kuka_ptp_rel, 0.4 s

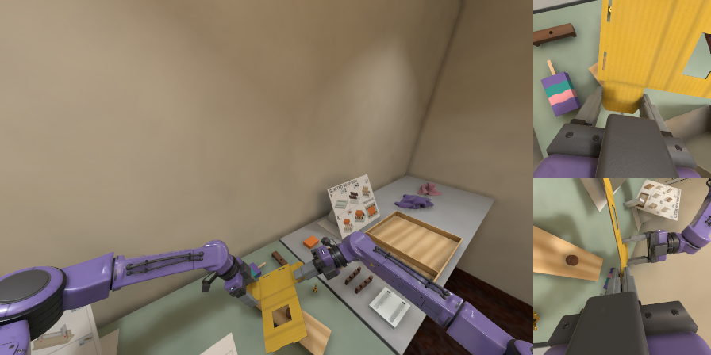R joints 68 44 109 80 -25 -82 -143, 553 -87 1065, -13 86 -50, -7 49 87, 7. L joints 101 38 64 94 -49 -53 -25, 544 67 995, 8 -49 -87, -99 -15 0, 65. Torso joints 834. Base. Camera 143 3 1586, 92 3 -39, 4 -100 0

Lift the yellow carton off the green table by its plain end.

R: PTP_REL {A1 17.46, A2 -7.87, A3 -12.84, A4 3.18, A5 -15.87, A6 -11.48, A7 25.50}
R: GRIP(8.4)
L: PTP_REL {A1 -0.11, A2 -0.03, A3 -0.01, A4 -0.07, A5 -0.04, A6 0.07, A7 -0.08}
L: GRIP(60.2)
SET_torso({t1 0.8})
